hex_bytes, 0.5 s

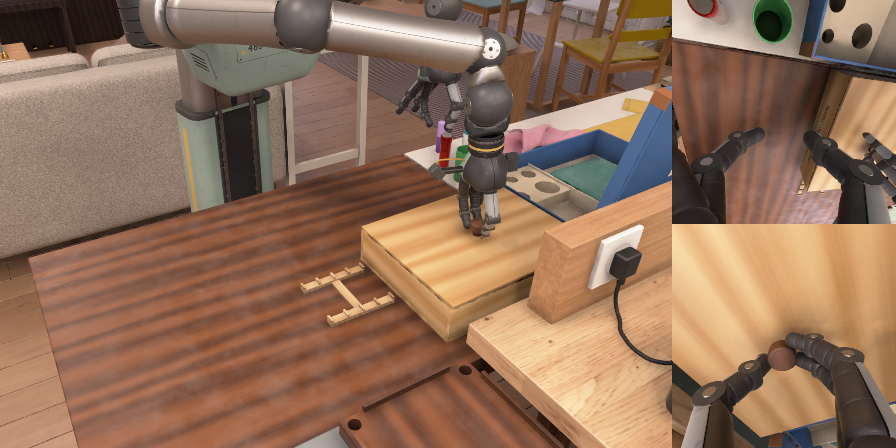R 267 599 917, 9 100 1, -15 0 99, 20, tips 0 -21 144, 23 11 146, 0 17 146, -23 78 145. L 222 526 1198, 2 98 -20, 57 -18 -80, 40, tips 0 30 145, 23 -102 129, 0 -28 147, -23 -103 129. Base. Camera 1505, 0 55 84, 100 0 0

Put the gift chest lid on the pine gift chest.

803800829800800800F45800800800800800800800800800800800800800800800800800800AE0800800800800800800800800800800800800800800800
